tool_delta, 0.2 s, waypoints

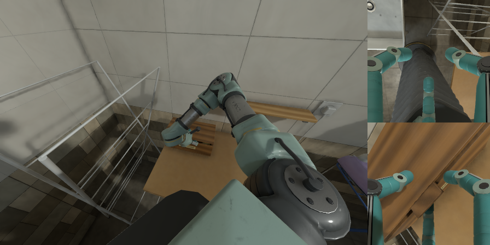R 40 562 476, 37 74 57, -5 62 -78, 50, tips 0 -33 147, 28 16 147, -29 16 146. L -424 202 -26, -16 97 20, -29 -24 93, 55, tips 0 35 147, 30 -18 147, -31 -18 147. Base. Head -38 42. Camera 702, 0 67 74, 100 0 0

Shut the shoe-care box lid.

R497506506500500500499i500500500m500499500 L500500500500500500501t500500500i500500500m500500500 B500500500
